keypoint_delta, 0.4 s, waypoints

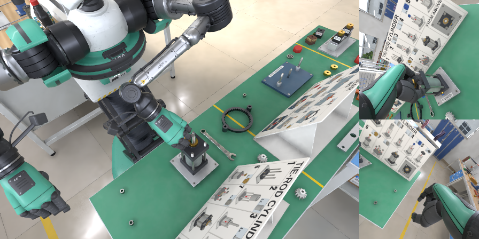R -329 523 165, -1 100 2, 71 2 -70, 21, tips 15 22 124, 15 72 125, 6 43 74, -10 40 67, -22 39 60. L -43 581 350, 29 92 24, -65 1 76, 1, tips 15 -35 124, 16 -59 125, 7 -44 73, -10 -40 64, -21 -39 58. Base. Camera 733, -6 80 60, 100 8 0

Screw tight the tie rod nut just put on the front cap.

R501500500496499504502500497t500500500i500500500m500501500r500500500l501500499 L491500537535500427503500426t501486495i502511496m500500496r500500496l501500497 B500500500
